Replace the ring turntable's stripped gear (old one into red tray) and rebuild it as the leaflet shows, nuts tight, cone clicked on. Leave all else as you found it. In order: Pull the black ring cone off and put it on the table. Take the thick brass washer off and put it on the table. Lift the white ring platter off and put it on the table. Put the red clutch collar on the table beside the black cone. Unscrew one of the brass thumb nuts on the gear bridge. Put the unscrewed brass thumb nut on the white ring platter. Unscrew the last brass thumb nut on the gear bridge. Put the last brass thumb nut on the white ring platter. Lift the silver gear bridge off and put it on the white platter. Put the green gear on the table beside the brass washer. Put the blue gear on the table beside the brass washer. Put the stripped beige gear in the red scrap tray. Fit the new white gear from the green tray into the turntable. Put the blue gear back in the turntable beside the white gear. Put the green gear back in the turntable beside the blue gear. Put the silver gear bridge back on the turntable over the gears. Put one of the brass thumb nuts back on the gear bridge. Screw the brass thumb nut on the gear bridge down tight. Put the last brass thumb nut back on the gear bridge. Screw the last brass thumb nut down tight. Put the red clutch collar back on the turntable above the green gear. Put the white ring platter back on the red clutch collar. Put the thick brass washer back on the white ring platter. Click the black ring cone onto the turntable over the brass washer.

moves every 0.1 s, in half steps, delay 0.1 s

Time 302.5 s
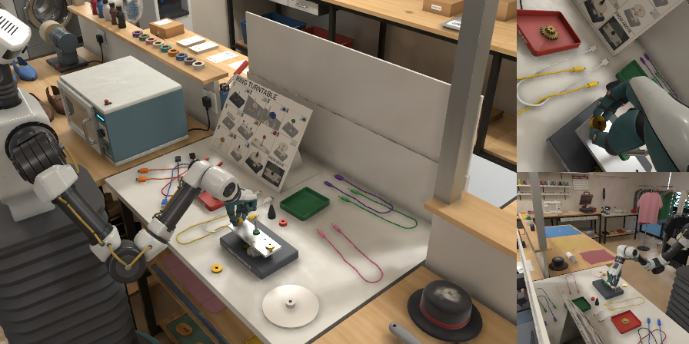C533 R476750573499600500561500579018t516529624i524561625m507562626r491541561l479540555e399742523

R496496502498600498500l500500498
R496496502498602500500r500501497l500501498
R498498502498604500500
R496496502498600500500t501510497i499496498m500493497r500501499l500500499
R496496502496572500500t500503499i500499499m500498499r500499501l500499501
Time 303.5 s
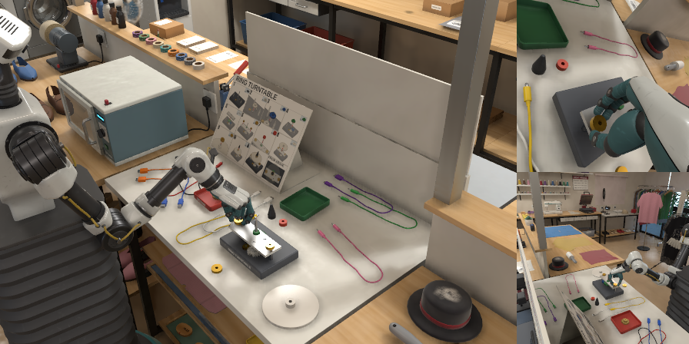C533 R476750573500600500598500482024t515526624i524564625m506565626r490540558l478540553e387743555

R498496500500396500500m500501499r500500504l500500503
R496494500502398500500m500499500l500500502
R496496502502398500500r500500502l500500502
R496496502502398500500r500500502l501499502
R496496504502396500500r500500502l500500502
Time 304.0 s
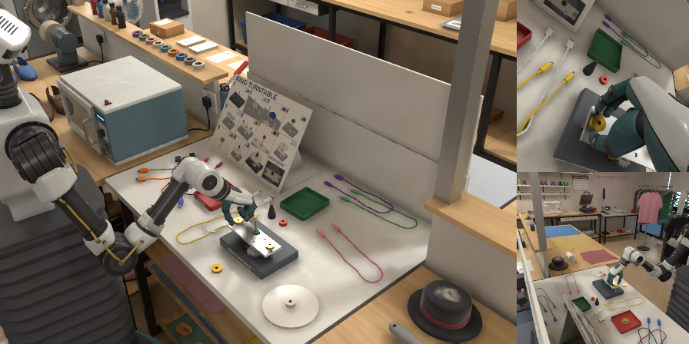C533 R476751573500600499572500569030t515524624i524569625m506569625r490540563l478539558e399742523

R496496502502390502500r500500502
R498496502502384502500t500504500i500496500m500495500r500500502l500500501
R500496500502382502500
R500494502502390500500t500504500i500496500m500495500
R498494502502430500500t500504500i500496500m500495500
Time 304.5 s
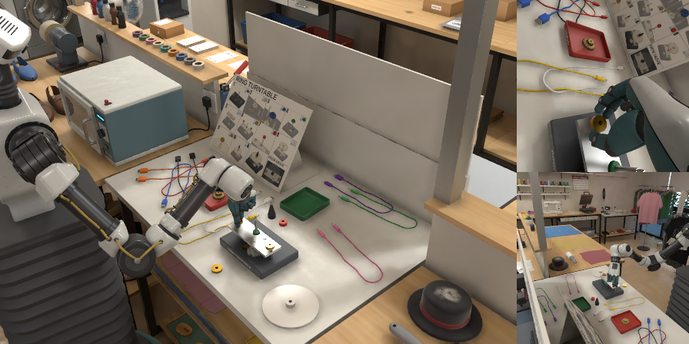C533 R476751573500600499481501598023t515527624i524566625m506565625r490540566l478539560e417730522

R496494502502474502500t500499500i500496500m500495500
Ri500496500m500495500
Rt500505499i500499500m500499499
Rt501511498i499499499m500497498r500500498l500501498
R498498500498530500500t501516496i499496498m500495497r500500497l501500497
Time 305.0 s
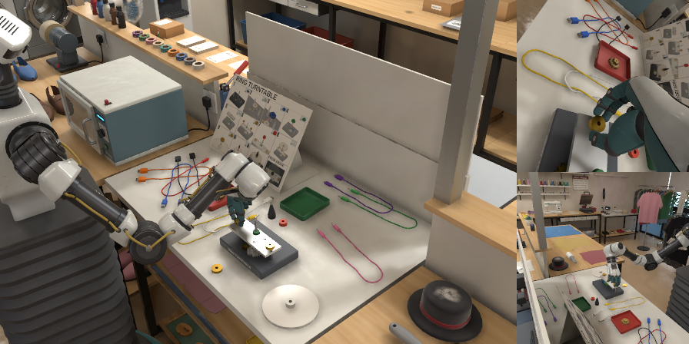C533 R475750573500600500461500592020t515527624i524562626m506561626r490540566l478539560e419729524

R498498502498576500500t501513496l501501497
R496496502500608498500t501509498i499496499m500495498r500500497l501501497
R496496502500618498500t501511497i499496499r500500497
R496496504500614498500t502512497i499495499m500493497r500500497l500500498
R498496504500606498500t502513496i499494498r500500497l500500498
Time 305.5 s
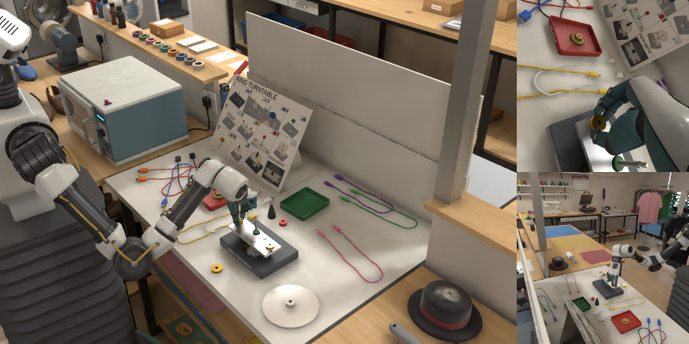C533 R476751573500600500527501596018t514530624i524563625m506562625r490540562l479540555e408736516

R498496504500602498500t503513496l500500498
R498496504500600498500r500501497l500501498
R498496502498600500500l500501498
R498496502498604500500
R498496504498608500500t503513497i499495499
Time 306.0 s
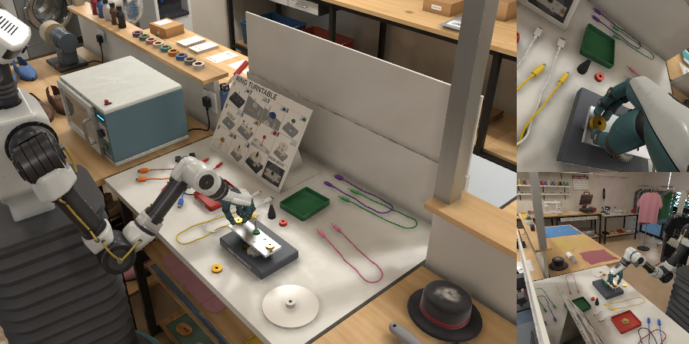C533 R476751572500600501593500537018t514530624i524563625m507562625r490541558l479541552e392745537

R498496504498588500500t501506499i499498500m500497499
R498496504496556500500t500499500i500501500m500501500l500500501
R498496502498520500500t500497500i500502500m500502500
R498496502498494500500t501496500i500504500m500504500
R498498502498460500500
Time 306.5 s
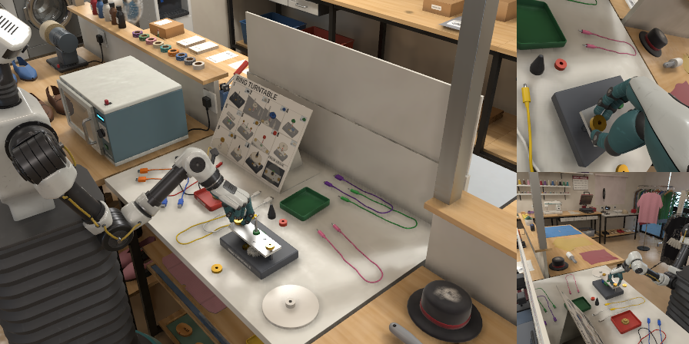C533 R476750573500600500597500476021t514528624i524564625m507564626r490541557l478541552e387743556

R498498502500422500500i500502500
R496496500500402500500i500501500m500503500r500500503l500500502
R496494500500396500500i500501500r500499504
R496496502500398500500l501498503
R496496502502398502500i500501500l500499503
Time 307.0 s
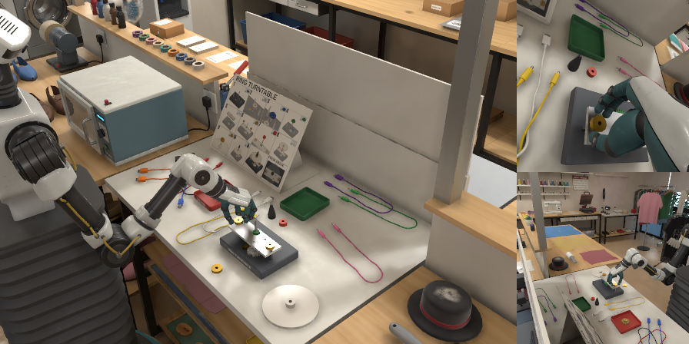C533 R476751573500600499592500539028t515525624i524567625m507568626r490541560l478541554e392745538

R496496502502398502500r500500502l500500503
R498496502502394502500l500500503
R498496502502388502500t500501500i500499500m500498500r500500504l501499503
R500496500502382502500t500505500i500496500m500494500
R500494500502382500500
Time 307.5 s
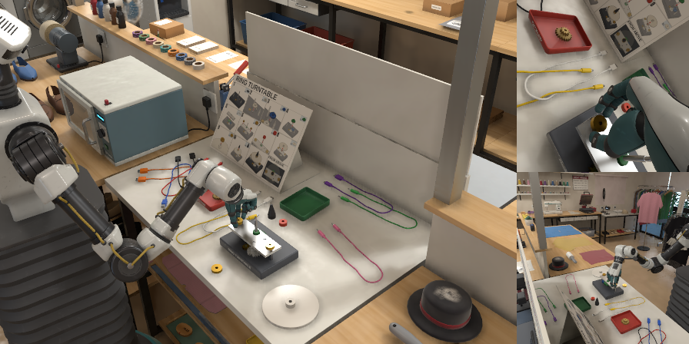C533 R475751573500600499522501597029t515525624i524568625m507569626r491540563l479540559e408736517

R498494502504408500500t500504500i500495500m500494500
R498494504502454502500t500499500i500495500m500499499
Ri500495500
R496496500500498500500t500502500i500499500m500498500
Rt501509498i499499499m499495499l500500499
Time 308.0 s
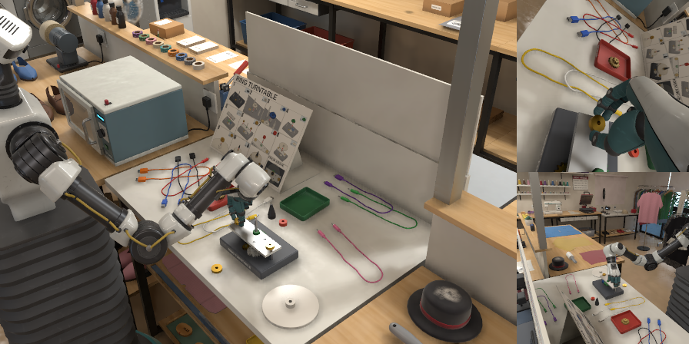C533 R476751573500600500462500592021t515526625i524562626m507563625r491540565l479539560e419729525

Rt502515496i499496498m499493498r500500497l500500497
R498496500500512500500t503519494i499492497m499491496
R498496502500556500500t503522493i499490497m500490496l501500497
R496496502498598500500t503522493i498489497m500489496r500500497l501501498
R494496502500616498500m500490496l501501498
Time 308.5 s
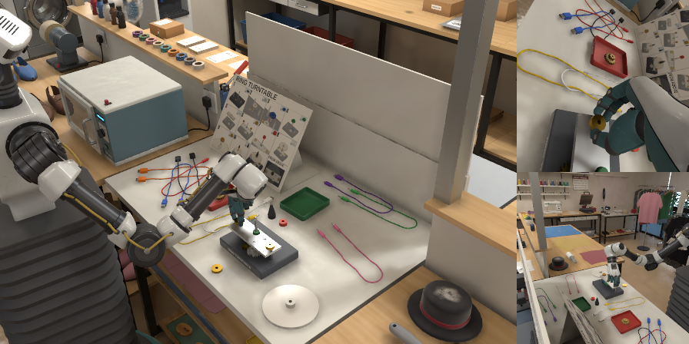C533 R476751573500600500477500597017t515529624i524562625m506561625r491540563l479539557e416730521

R496496502500618498500i498489496r499500497l500500498
R496496504500610498500m499489495r499500497l500500498
R496496504500606500500l500500498
R496496504500602500500
R498496504498602500500t505522492r500501498l500501498
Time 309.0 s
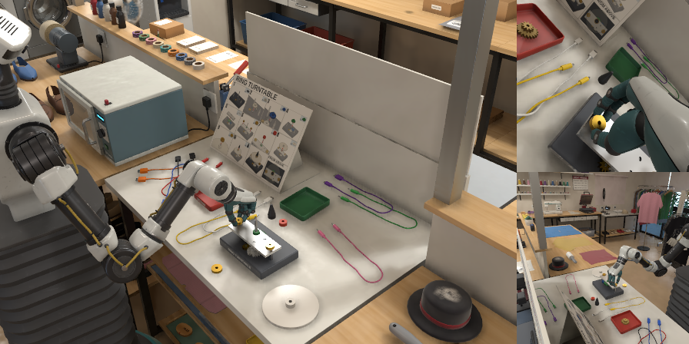C533 R476751573500600500569500572017t513530624i524561625m506561625r490540559l479540553e399742523

R498496504498600500500
R498496504498604500500
R498496502496608500500
R496496504496578500500r500502499l500501499
hold
